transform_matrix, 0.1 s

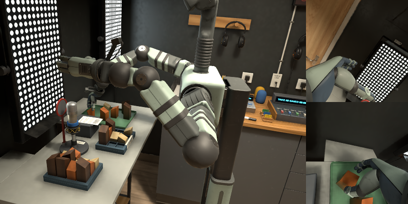R 630 -267 84, 10 20 -98, 58 -81 -11, 51, tips 13 8 104, 20 71 105, 6 71 105, -8 34 55. L 472 310 515, 45 -89 -9, -90 -44 -4, 81, tips 13 10 103, 18 -89 104, 3 -89 105, -11 -90 102. Base. Camera 174 1060 710, 6 -92 -38, -99 -10 7
right matrix: 0.810 0.579 0.096 0.630 0.554 -0.808 0.201 -0.267 0.193 -0.109 -0.975 0.084; gripper: 0.051; thumb: 0.013 0.008 0.104; index: 0.020 0.071 0.105; middle: 0.006 0.071 0.105; ring: -0.008 0.034 0.055
left matrix: 0.008 -0.895 0.446 0.472 -0.095 -0.444 -0.891 0.310 0.995 -0.035 -0.088 0.515; gripper: 0.081; thumb: 0.013 0.010 0.103; index: 0.018 -0.089 0.104; middle: 0.003 -0.089 0.105; ring: -0.011 -0.090 0.102
base: 0.000 0.000 0.000

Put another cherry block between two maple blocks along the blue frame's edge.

right matrix: 0.809 0.580 0.096 0.630 0.554 -0.807 0.202 -0.266 0.195 -0.110 -0.975 0.067; gripper: 0.039; thumb: 0.013 0.014 0.104; index: 0.020 0.064 0.105; middle: 0.006 0.064 0.105; ring: -0.008 0.033 0.056
left matrix: 0.007 -0.895 0.446 0.472 -0.096 -0.444 -0.891 0.310 0.995 -0.037 -0.089 0.515
